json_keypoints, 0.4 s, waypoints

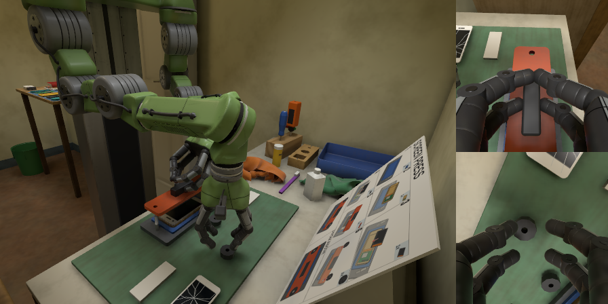R 626 -153 61, 0 0 -100, -81 -58 0, 28, tips 18 -22 147, 18 22 147, -18 22 147, -18 -22 147. L 463 -132 119, 6 -80 -60, -100 -7 0, 0, tips 18 8 143, 18 -5 142, -18 -16 146, -18 15 146. Base. Camera 875 -461 430, -57 71 -40, 77 64 4
{"right": {"points": [626.2, -152.8, 180.9, 645.7, -139.2, 60.9, 607.0, -166.8, 60.9], "thumb": [18.4, -21.8, 146.7], "index": [18.4, 21.8, 146.6], "middle": [-18.4, 21.7, 146.5], "ring": [-18.4, -22.0, 146.8]}, "left": {"points": [456.3, -36.9, 191.3, 453.3, -133.2, 119.2, 473.2, -131.8, 119.2], "thumb": [18.4, 7.5, 143.1], "index": [18.4, -4.7, 141.9], "middle": [-18.4, -15.5, 145.7], "ring": [-18.4, 15.1, 145.9]}, "base": [0.0, 0.0, 0.000]}

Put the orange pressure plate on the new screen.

{"right": {"points": [625.5, -152.8, 181.0, 645.2, -139.2, 61.0, 606.2, -166.9, 61.0], "thumb": [18.4, -21.7, 146.8], "index": [18.4, 21.6, 146.9], "middle": [-18.4, 21.6, 146.9], "ring": [-18.4, -22.1, 146.9]}, "left": {"points": [456.3, -37.8, 191.0, 451.7, -134.0, 118.6, 474.6, -132.3, 118.5], "thumb": [18.4, 8.2, 143.0], "index": [18.4, -4.7, 141.8], "middle": [-18.4, -3.8, 141.2], "ring": [-18.4, 3.5, 141.5]}}
